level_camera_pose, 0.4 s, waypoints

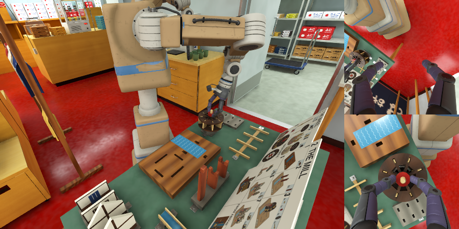R 183 473 724, -32 94 -9, -27 0 96, 28, tips 0 -20 146, 0 25 147. L 93 289 1114, 4 98 -18, 7 17 98, 89, tips 0 55 146, 0 -50 147. Base. Camera 597, -2 55 84, 100 4 0
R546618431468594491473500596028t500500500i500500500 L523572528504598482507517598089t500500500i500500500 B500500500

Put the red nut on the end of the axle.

R546618431468594491473500596048t500488500i500507500 L529585504509586450555537575061t500488500i500517500
